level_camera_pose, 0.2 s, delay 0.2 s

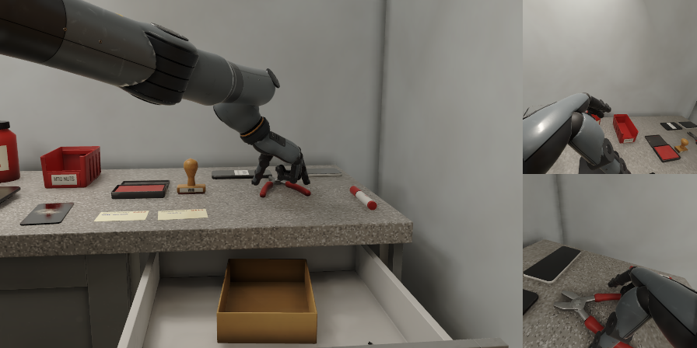R 45 237 1080, -2 92 39, 100 4 -4, 68, tips 17 -11 123, 29 103 124, 6 44 75, -13 40 67. L -619 -33 882, 70 67 26, 20 16 -97, 96, tips 17 13 122, 29 -106 124, 6 -107 125, -18 -107 121. Camera 1119, 0 20 98, 100 0 0
R511559520498592539600504496068t500500500i500500500m500500500r500500500 L345492471570567526520516403096t500500500i500500500m500500500r500500500

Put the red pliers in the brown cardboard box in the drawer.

R511562520497592539600504497068m500500499r500500499 L345492470
